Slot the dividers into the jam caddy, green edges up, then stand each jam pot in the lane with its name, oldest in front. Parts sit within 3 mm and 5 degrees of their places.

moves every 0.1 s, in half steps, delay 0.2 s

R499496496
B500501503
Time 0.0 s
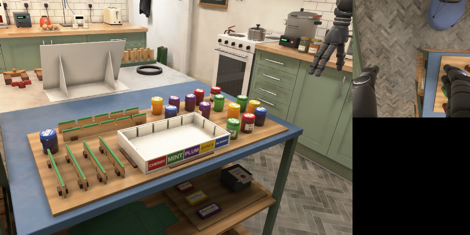C526 R664573529500600500415500448152t500408677i515590678m485590678e750443477

B501503509
B502506518
B503510528
B504513537
B504516545
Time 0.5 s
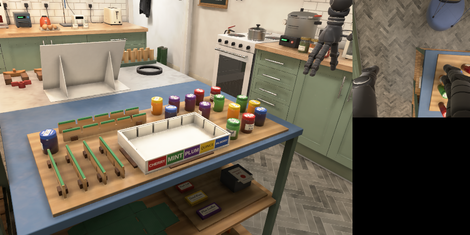C526 R655573529500600500417500444152t500408677i515590678m485590678e745443480

B505518553
B505521560
B506523567
B506525572
B507526576
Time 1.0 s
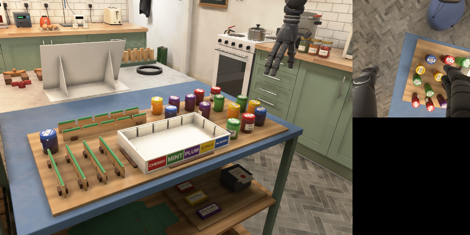C526 R607573525500600499429500429152t500408677i515590678m485590678e707442493

B507527578
B507528581
B507529583
B507529582
B506528581
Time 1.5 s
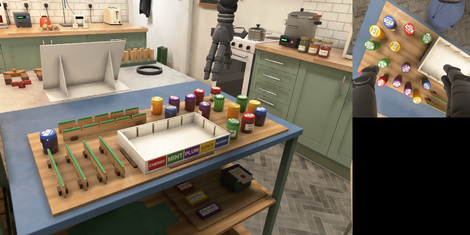C526 R538573502501600500453500412152t500408677i515590678m485590678e645442500

B506527577
B506526574
R502498498 B506524569
B506522564
B505520558
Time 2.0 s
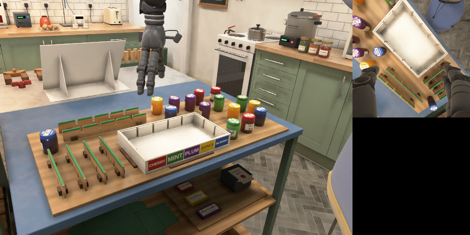C526 R479573459501600500480500402152t500408677i515590678m485590678e581442489

B504517550
B504514542
B504511534
B502508524
B501505514
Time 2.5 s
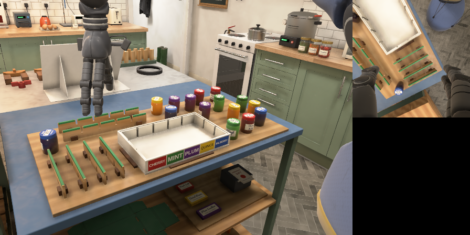C526 R448573423501600500499500400152t500408677i515590678m485590678e540443470

hold
hold
hold
hold
hold
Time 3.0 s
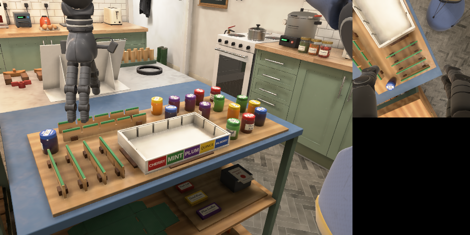C526 R443573416501600500503500400152t500408677i515590678m485590678e531443464

R500496518500496500500t500505500i500495500m500495500
R500496546500492500500t500512500i500488500m500488500
R498498577500488500500
R494496596500484502500t500510499i500490499m500489499
R493496604500482502500t500508499i500489499m500489499
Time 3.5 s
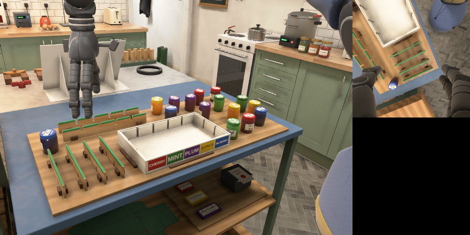C526 R443573423501600500507500400143t500416677i515582679m485582679e533444466

R493496606502480500500t500507500i500489500m500489500
R493496606502480500500t500506500i500488500m500488500
R494496608502482502500t500506500i500487500m500487500
R494496610502482502500t500507500i500488500m500488500
R496496607504482501500t500508500i500488500m500488500e503512508
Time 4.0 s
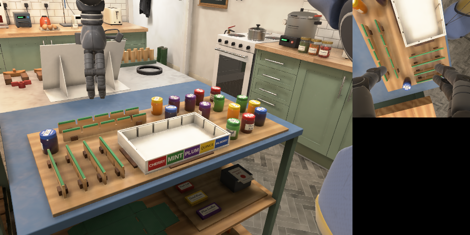C526 R441573455500600499526499403112t500429677i515564678m485563678e543448472

R496496591504484499500t500509500i500488500m500488500e497510504
R497498573502488500500t500509500i500488500m500488500e492508501
R498502547502490502500t500509500i500488500m500488500
R499512526502492502500t500509500i500488500m500488500
R502542512502490500500t500510500i500488500m500488500
